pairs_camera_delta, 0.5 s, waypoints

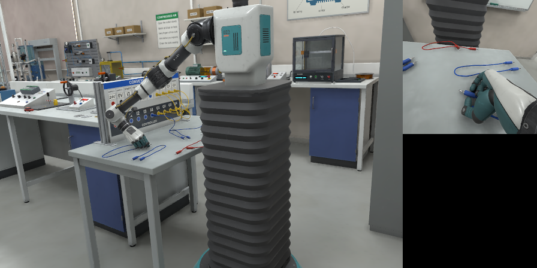R -284 67 1751, 44 75 49, 58 18 -79, 9, tips 19 30 105, 18 64 108, 7 44 74, -10 40 66, -21 39 59. Base. Camera 1256, -6 -97 -25

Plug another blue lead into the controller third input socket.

position x=-5 y=-2 z=-8 rotation rx=-0.5 ry=+0.1 rz=-0.3 thumb thumb_x=-5 thumb_y=+0 thumb_z=+1 index index_x=+0 index_y=+0 index_z=+0 middle middle_x=+0 middle_y=+0 middle_z=+0 little little_x=+1 little_y=+1 little_z=-1 | base forward=+0 left=+0 turn_left=+0.0
